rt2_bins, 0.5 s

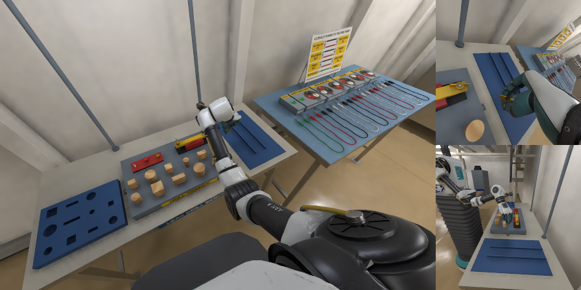R 584 -302 119, 0 0 -100, 68 -73 0, 9, tips 14 34 124, 24 58 126, 6 58 125, -10 43 56, -22 42 51. Base. Head -23 49. Camera 64 -35 672, 61 -25 -75, -39 -92 0

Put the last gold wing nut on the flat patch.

0 128 128 128 128 128 128 255 128 128 128 128 128 128 128 128 128 128 128 128 128 128 128 122 136 173 128 128
